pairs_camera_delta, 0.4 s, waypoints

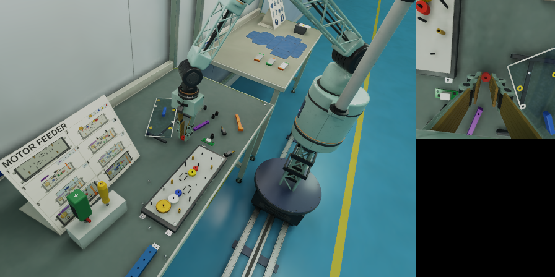R -117 -19 1264, -13 72 68, -86 -42 28, 21. Base. Camera 1705, 13 -72 -68

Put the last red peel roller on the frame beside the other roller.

position x=+36 y=+24 z=-71 rotation rx=-0.2 ry=+0.5 rz=+0.1 grip=-4 | base forward=+0 left=+0 turn_left=+0.0
